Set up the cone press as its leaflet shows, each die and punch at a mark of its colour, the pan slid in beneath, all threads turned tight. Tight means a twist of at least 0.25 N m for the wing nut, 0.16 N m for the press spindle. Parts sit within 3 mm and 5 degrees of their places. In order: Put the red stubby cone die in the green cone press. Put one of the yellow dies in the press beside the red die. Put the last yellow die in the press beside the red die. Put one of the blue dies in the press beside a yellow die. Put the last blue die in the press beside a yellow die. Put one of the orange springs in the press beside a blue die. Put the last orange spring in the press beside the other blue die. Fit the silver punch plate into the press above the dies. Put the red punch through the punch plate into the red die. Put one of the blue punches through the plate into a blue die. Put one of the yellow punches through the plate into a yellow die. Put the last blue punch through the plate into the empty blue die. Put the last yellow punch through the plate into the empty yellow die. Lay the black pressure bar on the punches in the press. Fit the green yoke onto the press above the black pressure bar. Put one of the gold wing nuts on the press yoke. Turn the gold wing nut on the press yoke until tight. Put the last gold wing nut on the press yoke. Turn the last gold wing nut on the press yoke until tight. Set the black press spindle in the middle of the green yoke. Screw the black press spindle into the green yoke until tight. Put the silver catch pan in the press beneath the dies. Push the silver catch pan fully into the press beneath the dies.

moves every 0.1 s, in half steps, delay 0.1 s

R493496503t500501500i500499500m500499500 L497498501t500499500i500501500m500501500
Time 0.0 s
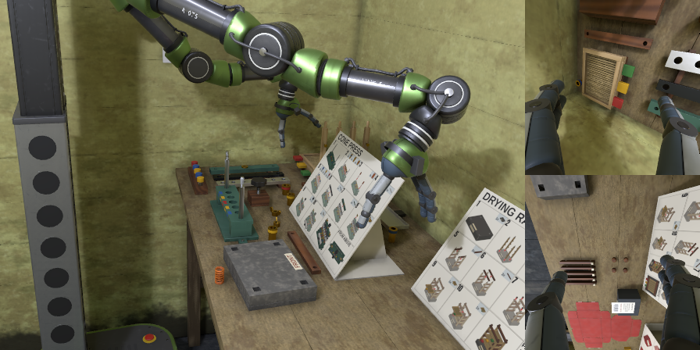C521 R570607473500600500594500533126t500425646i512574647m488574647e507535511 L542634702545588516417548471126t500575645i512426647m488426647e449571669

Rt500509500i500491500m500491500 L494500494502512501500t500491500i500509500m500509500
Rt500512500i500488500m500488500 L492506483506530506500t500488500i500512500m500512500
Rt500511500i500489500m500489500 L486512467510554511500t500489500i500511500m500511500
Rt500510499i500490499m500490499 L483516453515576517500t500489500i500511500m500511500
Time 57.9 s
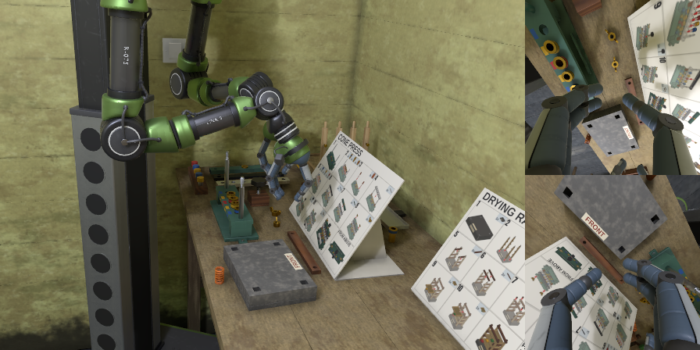C521 R524630549500600500407500535029t500476646i512523646m488522646e426590531 L518630596500600500598500482027t500523645i512478646m488478647e446585665

hold
B502496500
B506489500
L499498497 B511481500
B516472500
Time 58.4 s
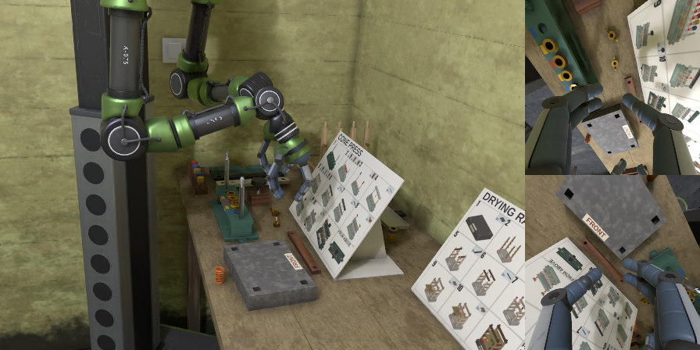C521 R524629547500600499407501535029t500476646i512523646m488522646e427590527 L518630594501600499598499482027t500523645i512478646m488478647e447585661

B521464500
B525457500
B528452500
B530447500
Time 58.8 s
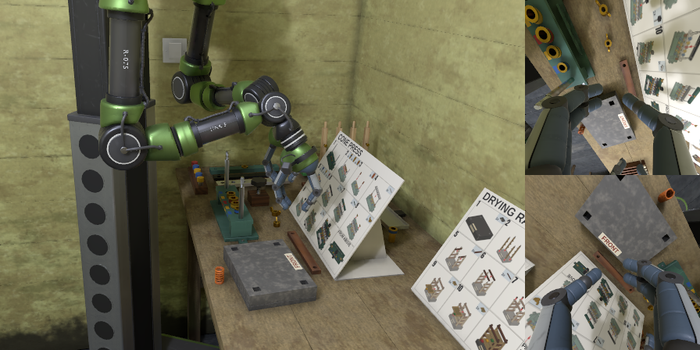C521 R528630531500600499407500536029t500476646i512523646m488522646e430590513 L522630578501600499598499482027t500523645i512478646m488478647e451585647

B532443500
B534441500
B535439500
B535439499
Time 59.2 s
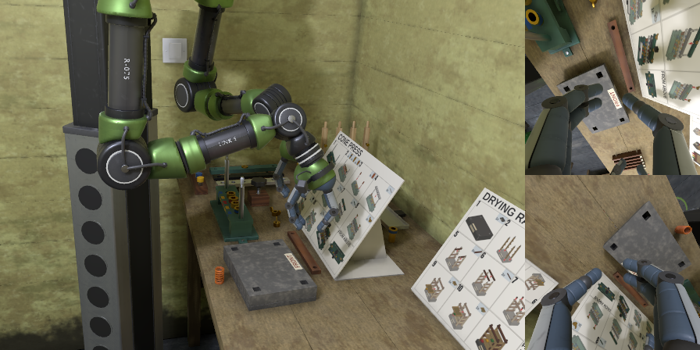C521 R535630505500600499406500535029t500476646i512523646m488522646e437590487 L529630551501600499598499482027t500523645i512478646m488478647e457585620

B534440499
B533442500
B531446500
B528451500
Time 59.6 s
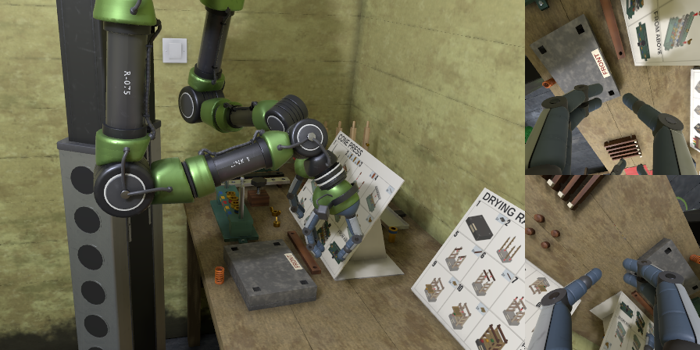C521 R542630475500600500407500536029t500476646i512523646m488522646e444590458 L536630522500600500598500481027t500523645i512478646m488478647e464585592

B525456500
B521462500
B517470500
B513479500
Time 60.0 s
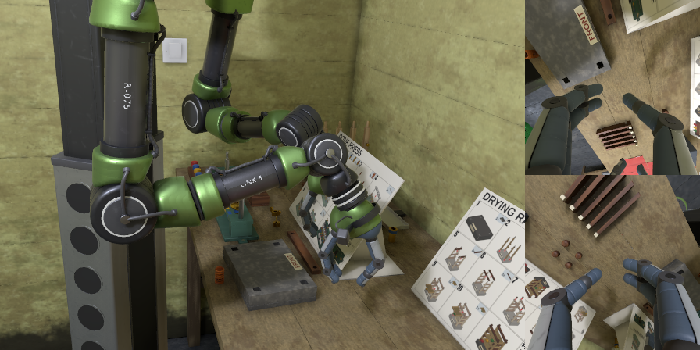C521 R548630452500600500407500536029t500476646i512523646m488522646e450590433 L542630498500600500598500481027t500523645i512478646m488478647e470585567

B508487500
hold
hold
hold
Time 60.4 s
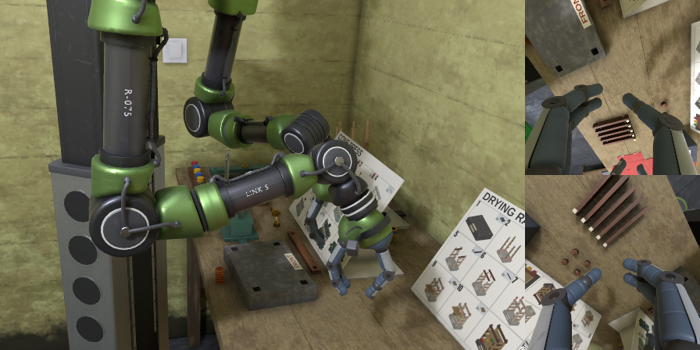C521 R549630447500600500407500536029t500476646i512523646m488522646e451590429 L543630493500600500598500481027t500523645i512478646m488478647e471585563

hold
hold
hold
hold
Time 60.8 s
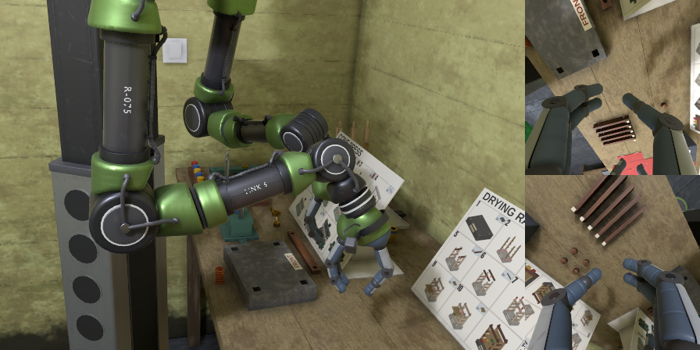C521 R549630448500600499407500536029t500476646i512523646m488522646e451590430 L543630494501600499598499481027t500523645i512478646m488478647e471585564

hold
hold
L499494502t500501500i500499500m500499500
L505470503498496499500t500510500i500490500m500491500
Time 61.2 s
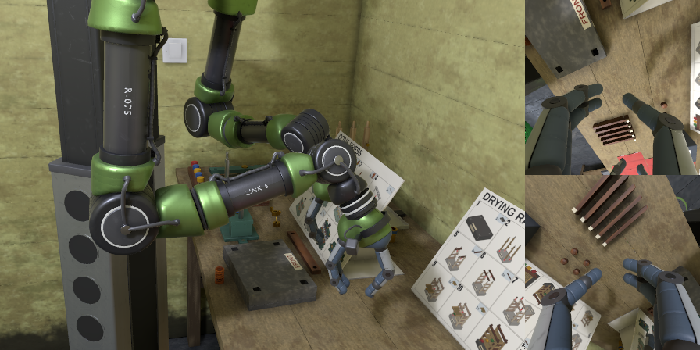C521 R549630447500600500407500536029t500476646i512523646m488522646e451590430 L543630494500600500598499481027t500523645i512478646m488478647e471585563

L520442506498490499500t500512500i500488500m500488500
L556424517496474495500
L595422530493456493500
L626432541489440491500
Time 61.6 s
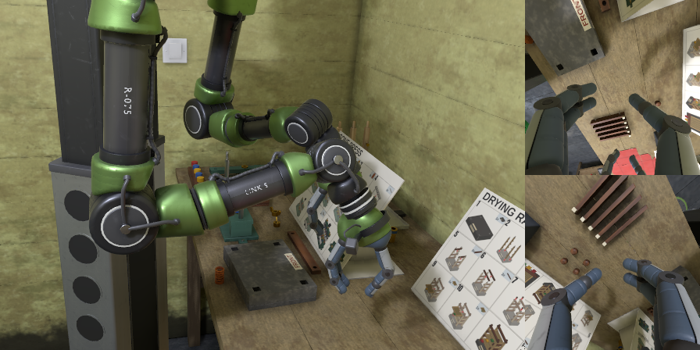C521 R549630447500600500407500536029t500476646i512523646m488522646e451590430 L548622495502600498599498489049t500534645i512467646m488467647e473586558

L645446549488430490500
L654458557486424489500
L656468565486418489500
L652476577486414489500
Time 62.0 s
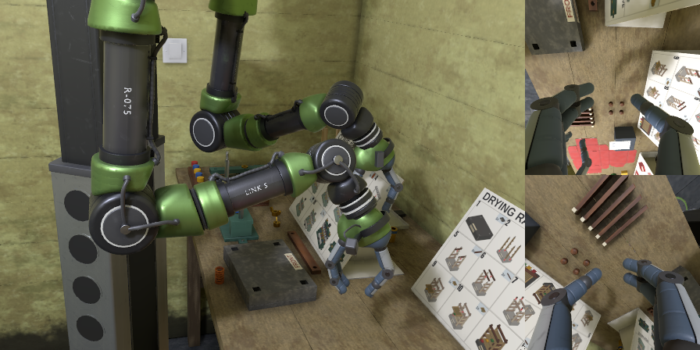C521 R549630447500600500407500536029t500476646i512523646m488522646e451590430 L567614501507600493598494520051t500535645i512466646m488466647e479589547

L649486587486410489500
L641496599487406491500
L633508608488402492500
L624518618487402494500
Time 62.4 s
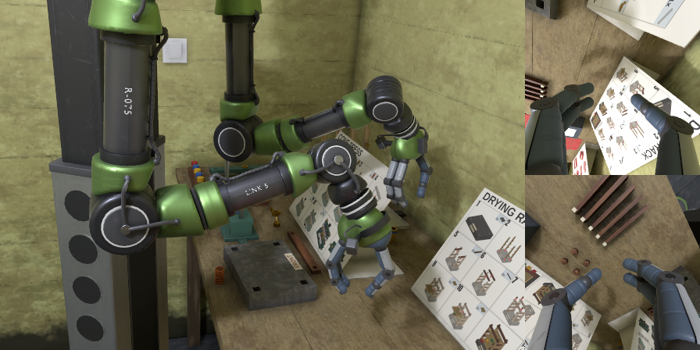C521 R549630447500600500407500536029t500476646i512523646m488522646e451590430 L591611513516598490578494563051t500535645i512466646m488466647e494590538

L614528626489402495500
L598538635489402498500
L582548642492402502500
L563560646492404505500
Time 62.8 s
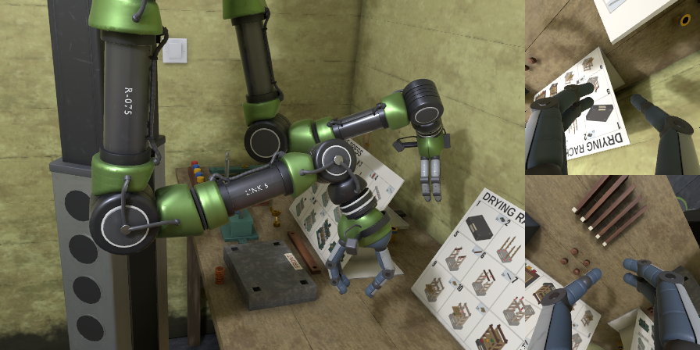C521 R549630447500600500407500536029t500476646i512523646m488522646e451590430 L611616535522597494529500596051t500535645i512466646m488466647e514587536

L543568650493406507500
L519578648493410510500
L491586642495414516500
L460592631494420520500
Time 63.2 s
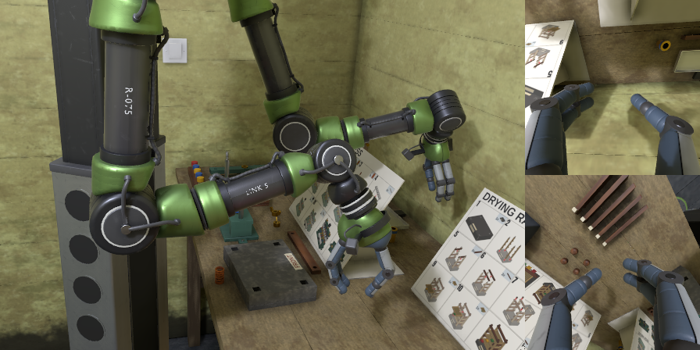C521 R549630447500600500407500536029t500476646i512523646m488522646e451590430 L619625555520598499486504599051t500535645i512466646m488466647e524584539

L434596620494426524500
L419598607494432524500
L413600594494438524500
L431594565495454518500
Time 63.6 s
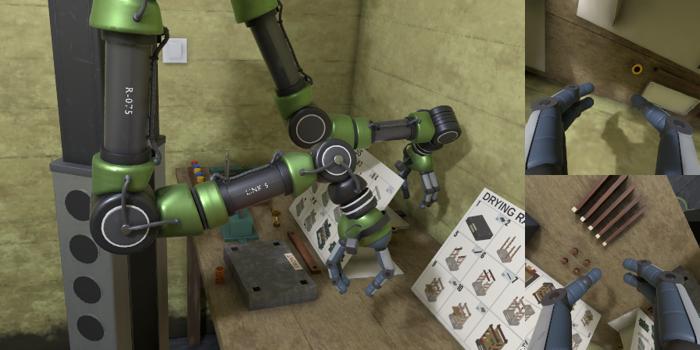C521 R549630448500600500407500536029t500476646i512523646m488522646e451590430 L611641575508600501446503584051t500535645i512466646m488466647e530582545

L456584538
L477560516
hold
L494510501500498500500
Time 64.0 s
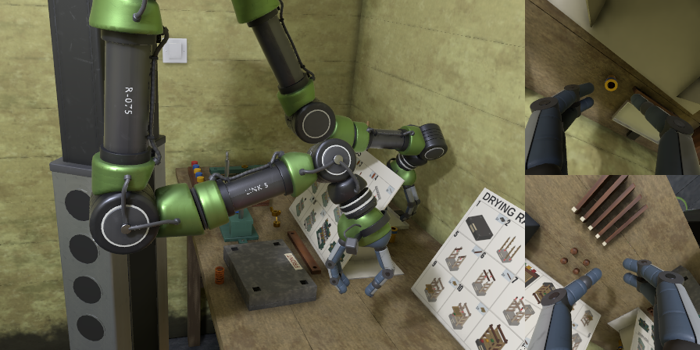C521 R549630448500600500407500536029t500476646i512523646m488522646e451590430 L602655583500600500431500572051t500535645i512466646m488466647e533580550

hold
hold
hold
hold
hold
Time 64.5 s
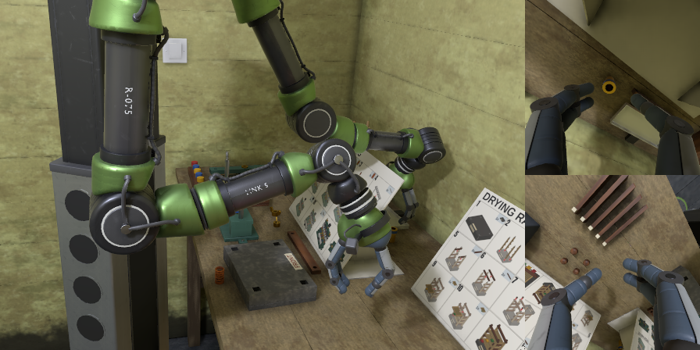C521 R549630448500600500407500536029t500476646i512523646m488522646e451590430 L602656583500600500430500572051t500535645i512466646m488466647e533580550

hold
L502520497t500495500i500505500m500505500
L505542496
L505558496m500505500
L502558497t500495500i500504500m500505500
L499540497t500495500i500505500m500505500
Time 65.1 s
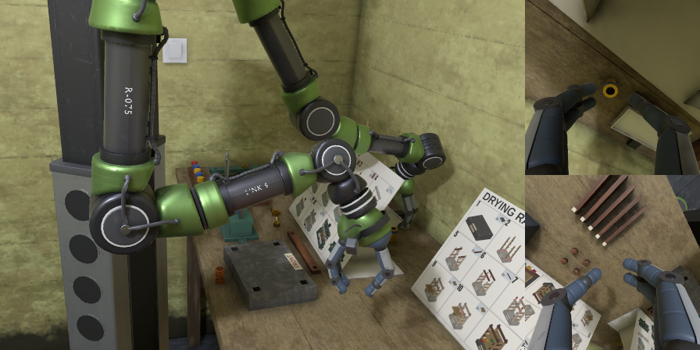C521 R549630448500600500407500536029t500476646i512523646m488522646e451590430 L603661583500600500430500572043t500531645i512470646m488470647e536578550

Lt500495500m500505500
Lt500495500i500504500m500505500
L498500499t500495500i500504500m500505500
Lt500495500i500504500m500505500
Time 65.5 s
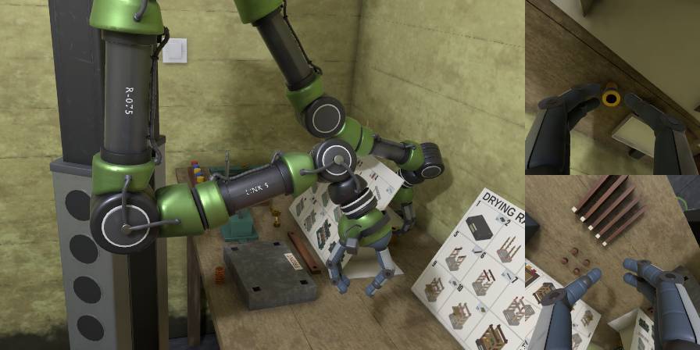C521 R549630448500600500407500536029t500476646i512523646m488522646e451590430 L603666583500600500430500572033t500525645i512475646m488475647e538577551

Lt500495500i500504500m500505500
Lt500495500i500504500m500505500
Lt500495500i500504500m500505500
Lt500495500i500504500m500505500
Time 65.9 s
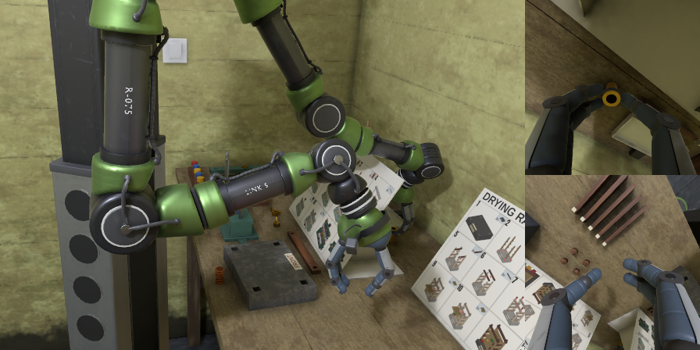C521 R549630448500600500407500536029t500476646i512523646m488522646e451590430 L603667583500600500430500572020t500519645i512480646m488482647e538577551

Lt500501500i500504500m500506500
Lt500501500i500504500m500501499
Lt500495498i500502499m500504498
Lt500487495i500504498m500506497
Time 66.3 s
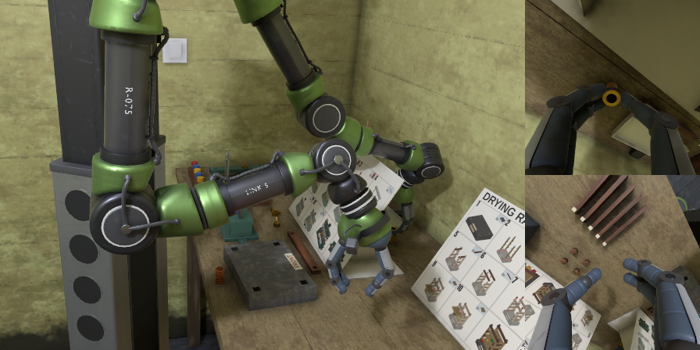C521 R549630448500600500407500536029t500476646i512523646m488522646e451590430 L603667583500600500430500572018t500519646i512483647m488484647e538577551

Lt500482493i500508497m500511496
Li500511496m500512496
Lm500513495
Li500513495
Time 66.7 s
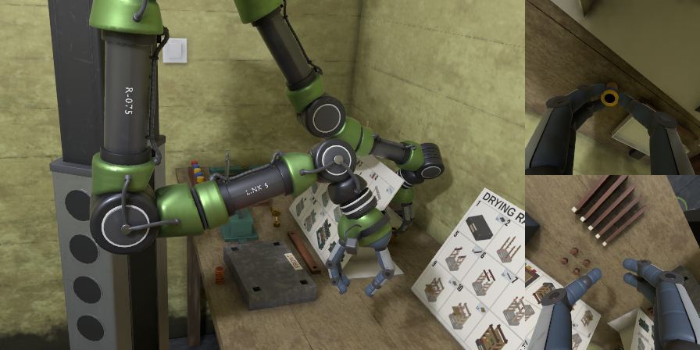C521 R549630448500600500407500536029t500476646i512523646m488522646e451590430 L603667583500600500430500572014t500514644i512482646m488485646e538577551

hold
hold
L498496499t500491497i500509497m500509497
hold
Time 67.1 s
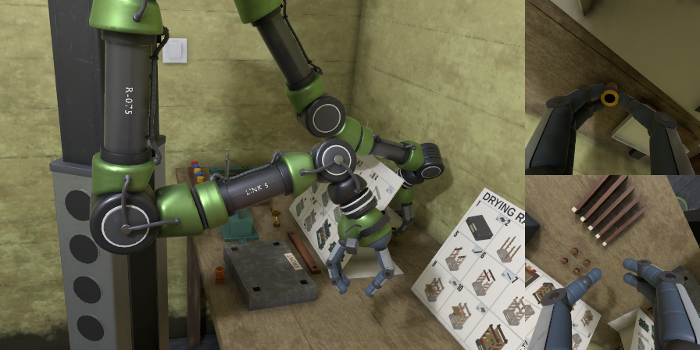C521 R549630448500600500407500536029t500476646i512523646m488522646e451590430 L603667583500600500430500572014t500515644i512482646m488485646e538577551

hold
L497464498
L498430503501500498500
L506392523504498491500
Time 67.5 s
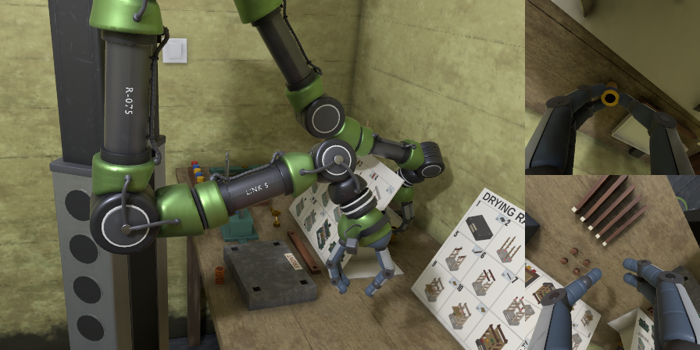C521 R549630448500600500407500536029t500476646i512523646m488522646e451590430 L603665583500600500430500572014t500515645i512482646m488485646e538577551

L516370549506494480500t500490496
L525360571510490470500t500488495i500511496m500510496
L530358586513486465500t500486495i500512496m500511496
L532358594514484464500t500486494m500512496
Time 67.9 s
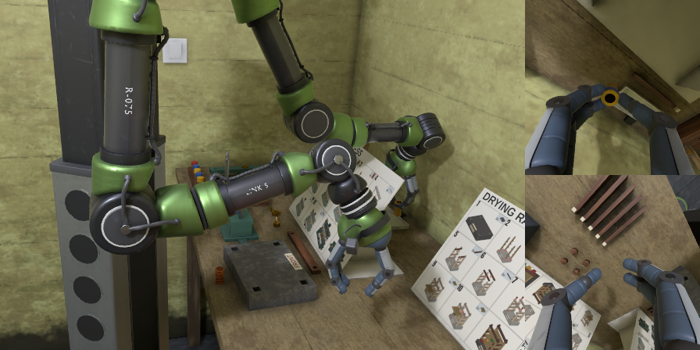C521 R549630448500600500407500536029t500476646i512523646m488522646e451590430 L607645590511599503428505569014t500515645i512482646m488485646e531580551

L530358598514484464500
L515362602514484464500i500513495
L494366605516482465500
L463376609517480470500
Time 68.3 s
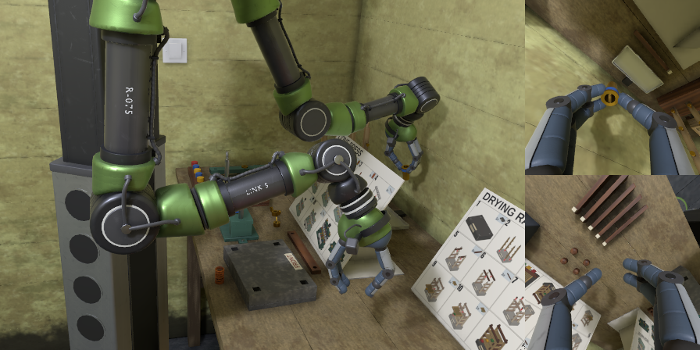C521 R549630448500600500407500536029t500476646i512523646m488522646e451590430 L611624606529595512424515564014t500515645i512482646m488485647e530581555

L434386610516478475500
L408400609516476479500
L391410606515474484500
L375424598513472487500
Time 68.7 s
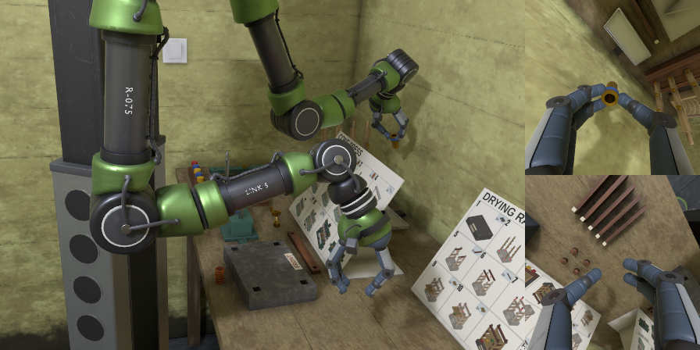C521 R549630448500600500407500536029t500476646i512523646m488522646e451590430 L600605626540588525419521555013t500515645i512483646m488485647e523582559

L361438586512472493500
L349454574509470497500
L340468563506470499500
L333482551502470501500
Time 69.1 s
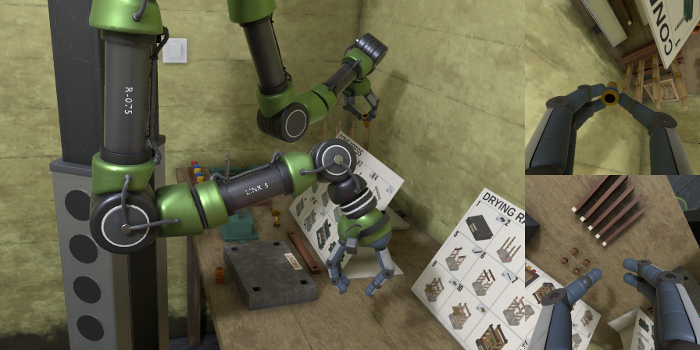C521 R549630448500600500407500536029t500476646i512523646m488522646e451590430 L581597638539585534413522545013t500515645i512483646m488485647e517584560

L328494541500470504500
L328508527496470507500
L327520514492468509500
L328534501488468511500
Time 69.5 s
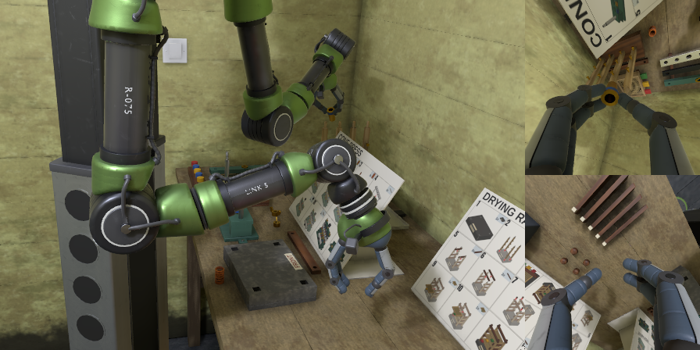C521 R549630448500600500407500536029t500476646i512523646m488522646e451590430 L555597645532586539407521530013t500515645i512483646m488485647e508587559

L329544492483468511500
L333552482482470510500
L338562474479470510500
L347574460475470510500
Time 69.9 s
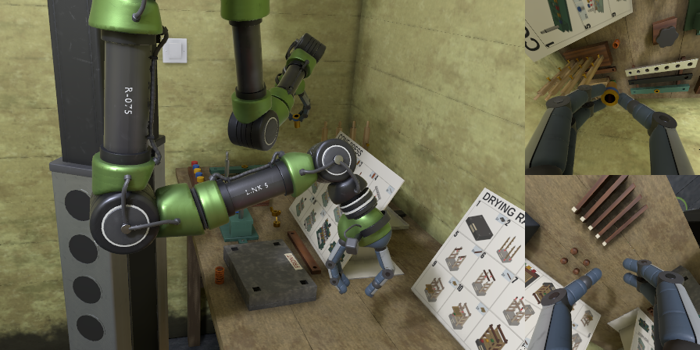C521 R549630448500600500407500536029t500476646i512523646m488522646e451590430 L529604644521591536402518513013t500515645i512483646m488485647e500589554

L355586451469472511500
L365594443466472509500
L370598440466474509500
L376600438464474508500
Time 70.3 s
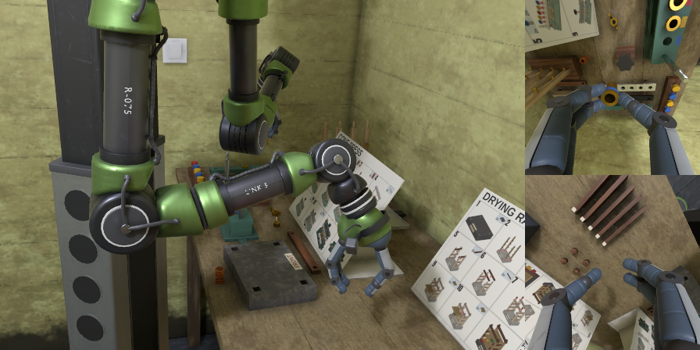C521 R549630448500600500407500536029t500476646i512523646m488522646e451590430 L506617637512596523401513495013t500515645i512483646m488485647e494590547

L382598440466474509500
L394602446468478508500
L410606451474482507500
L437604464481486504500
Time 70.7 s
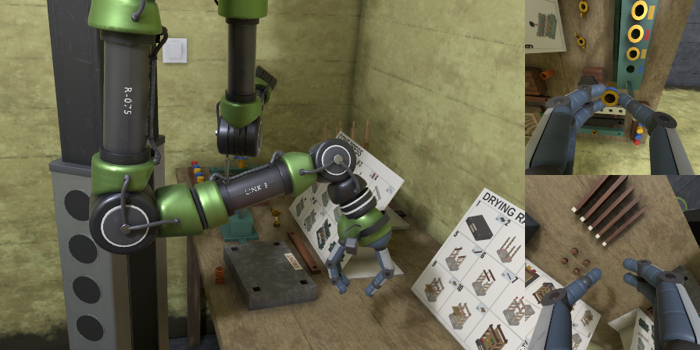C521 R549630448500600500407500536029t500476646i512523646m488522646e451590430 L488633628506600507402507481013t500515645i512483646m488485647e492590543

L462592478
L483564489
hold
hold
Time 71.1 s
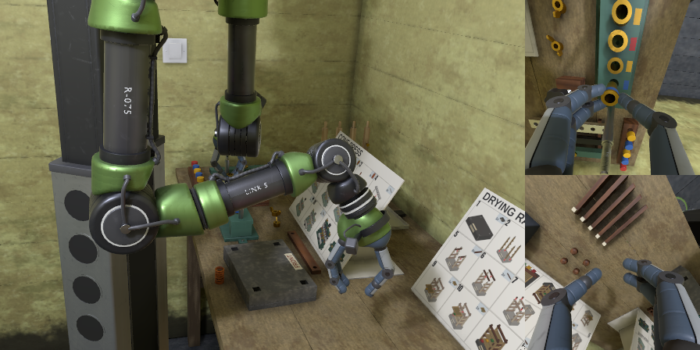C521 R549630448500600500407500536029t500476646i512523646m488522646e451590430 L482647624505600501403505475013t500515645i512483646m488485647e492590542

hold
hold
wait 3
Lt500487495m500512495
hold
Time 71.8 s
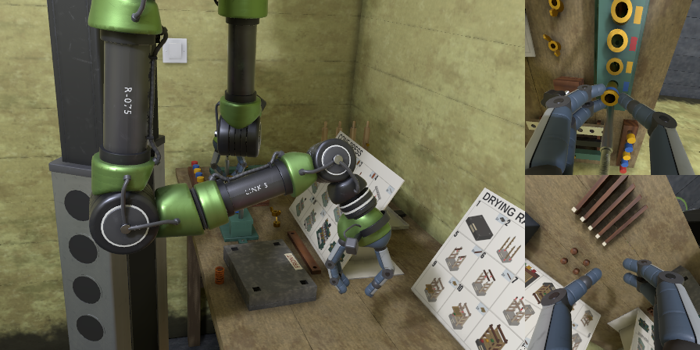C521 R549630448500600500407500536029t500476646i512523646m488522646e451590430 L482648624504600501403504475013t500515645i512483646m488485647e492590542

hold
L498502499
L496506500501500498500
L494510501
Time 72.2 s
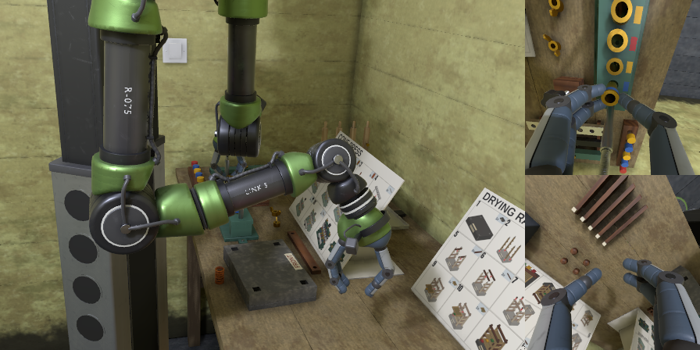C521 R549630448500600500407500536029t500476646i512523646m488522646e451590430 L482648624504600501403504475013t500515645i512483646m488485646e492590542

L493512503502500497500
L494514501
L496514500
L497514498
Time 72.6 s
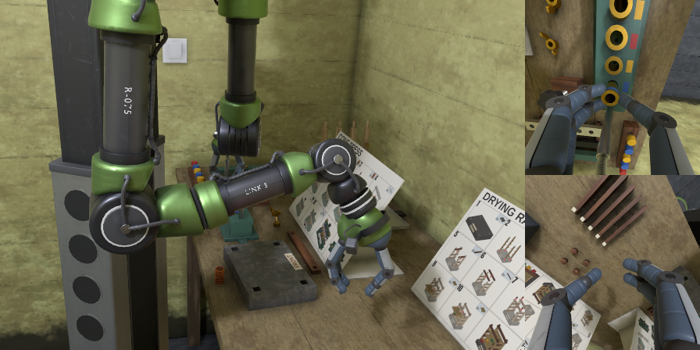C521 R549630448500600500407500536029t500476646i512523646m488522646e451590430 L481650625506600501403506475013t500515645i512483646m488485646e491590542

L498514499
L498514499
L498514499
L498514499
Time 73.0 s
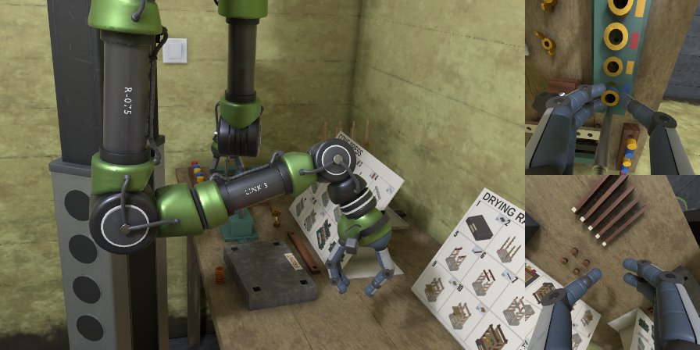C521 R549630448500600500407500536029t500476646i512523646m488522646e451590430 L481653625506600502403506475013t500515645i512483646m488485646e491590542

L498514499
L498514499
L498516499
L498516499
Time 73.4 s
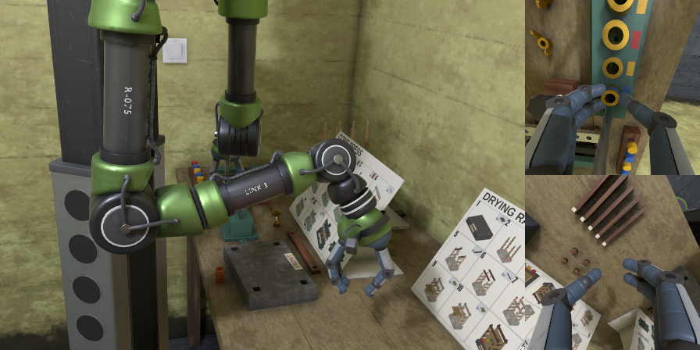C521 R549630448500600500407500536029t500476646i512523646m488522646e451590430 L481655625506600502403506475013t500515645i512483646m488485646e491590542

L498516499
L498512499
hold
hold
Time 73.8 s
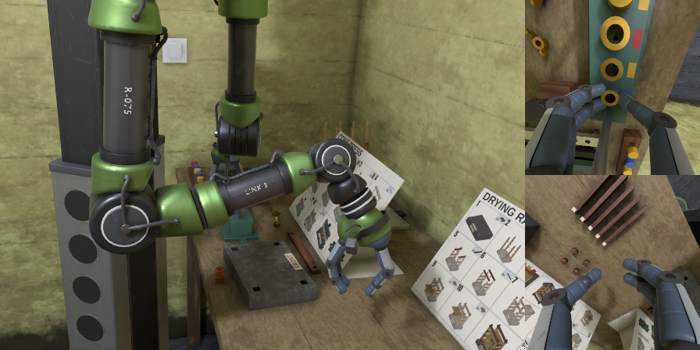C521 R549630448500600500407500536029t500476646i512523646m488522646e451590430 L481658625506600502403506475013t500515645i512483646m488485646e491590543

hold
Lt500490497i500510496m500509497
L500494500t500497499i500504499m500503499
L500470500t500501500i500499500m500499500
L499438497t500502500i500498500m500498500
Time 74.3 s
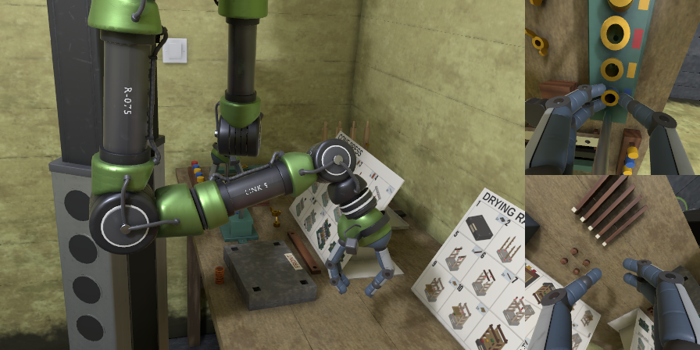C521 R549630448500600500407500536029t500476646i512523646m488522646e451590430 L481658625506600502403506475014t500515645i512482646m488485647e491590543

L497396486t500503500i500496500m500497500
L500366474500504500500t500504500i500496500m500496500
L519362463500524500500t500513500i500488500m500487500
L548378459502548501500t500515500i500487500m500485500
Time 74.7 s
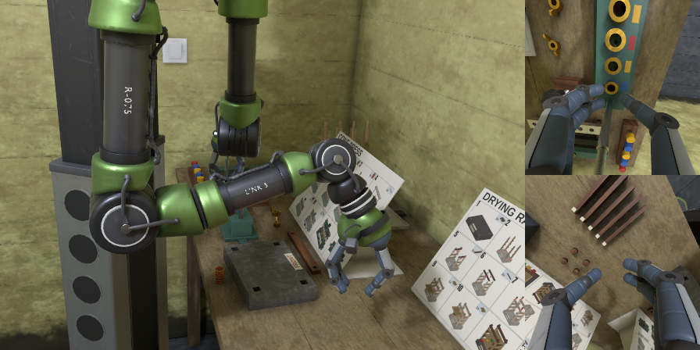C521 R549630448500600499407500536029t500476646i512523646m488522646e451590430 L481645624506600502403506476021t500519645i512479646m488482647e491590540

L580420480501574503500i500491500
L606460514501590503500
L623492546501602503500i500499500
L632510572502606504500i500499500
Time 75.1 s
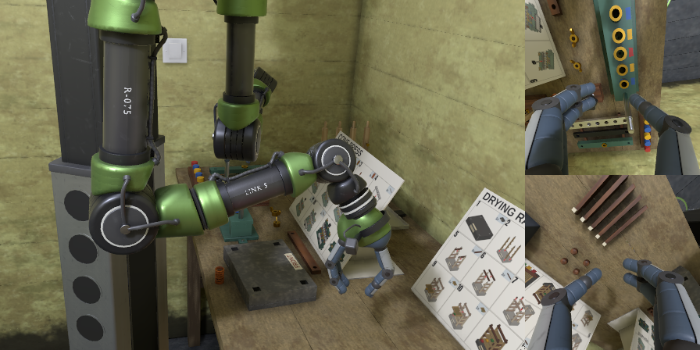C521 R549630447500600500407500536029t500476646i512523646m488522646e451590430 L491630620505600501400505507048t500533645i512468646m488468647e491590535

L636518584502608504500
L639520588503608502500
L639518588503608502500
L639520588503608502500
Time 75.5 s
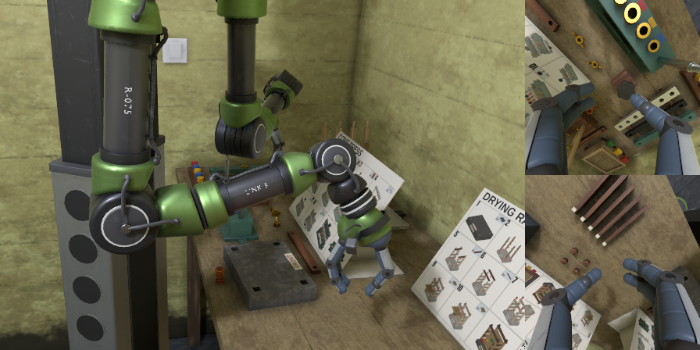C521 R549630448500600500407500536029t500476646i512523646m488522646e451590430 L511632632502600499420502560049t500534645i512467646m488467647e493590543

L636532588504606500500
L629550584504602500500
L606578569503584499500
L577600550503562499500
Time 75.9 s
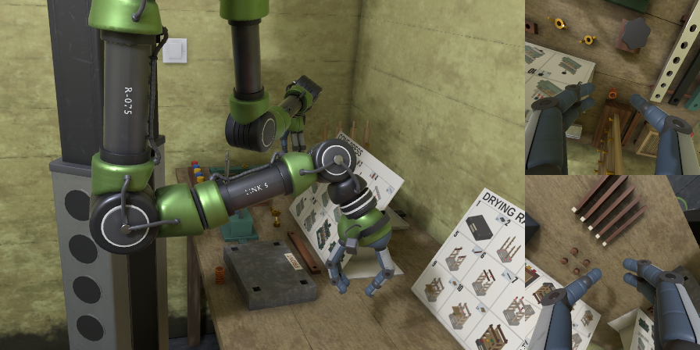C521 R549630448500600500407500536029t500476646i512523646m488522646e451590430 L533637645500600499465501594049t500534645i512467646m488467647e499589553

L545606529503538499500
L522596514
L507566504502508497500
hold
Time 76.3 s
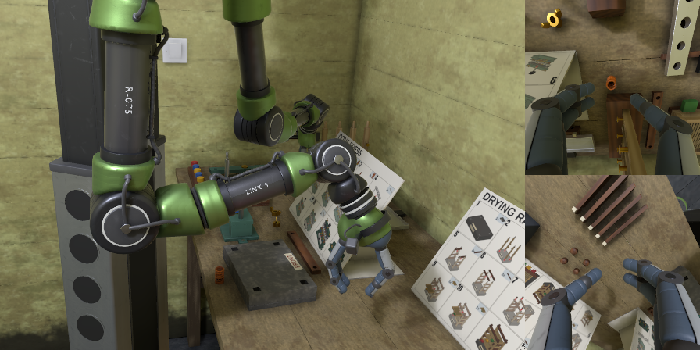C521 R549630448500600500407500536029t500476646i512523646m488522646e451590430 L543652652498600499492500600049t500534645i512467646m488467647e503587559

hold
hold
hold
hold
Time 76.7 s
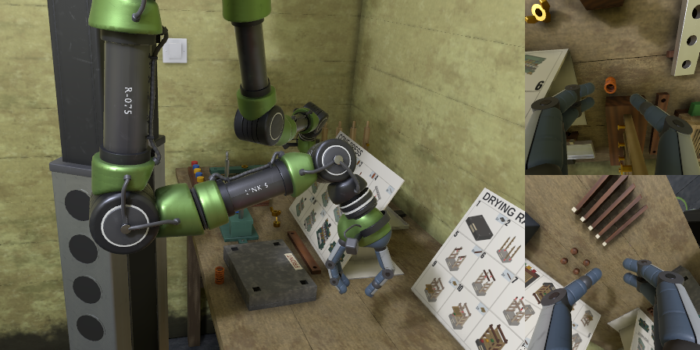C521 R549630448500600500407500536029t500476646i512523646m488522646e451590430 L543657652500600500493500600049t500534645i512467646m488467647e503587560

hold
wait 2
L499508497500512500500t500495500i500508500m500505500
L502520497500522500500i500510500
L502534497500528500500t500495500i500505500m500505500
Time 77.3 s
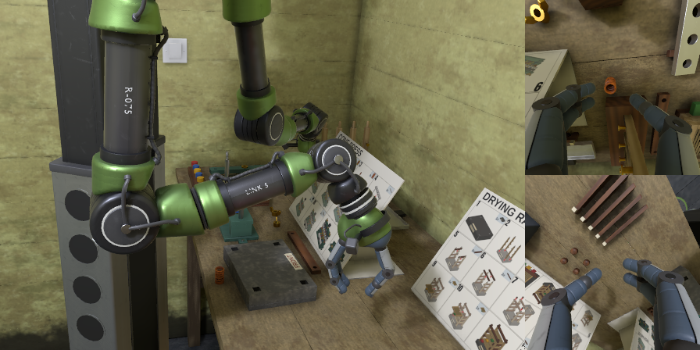C521 R549630448500600500407500536029t500476646i512523646m488522646e451590430 L543658652500600500495500600045t500532645i512470646m488469647e503587560

L502540497500528500500t500495500i500505500m500505500
L501544498t500495500m500505500
L499542497501512498500t500499500i500501500m500502500
L498530499t500494499i500505499m500505499
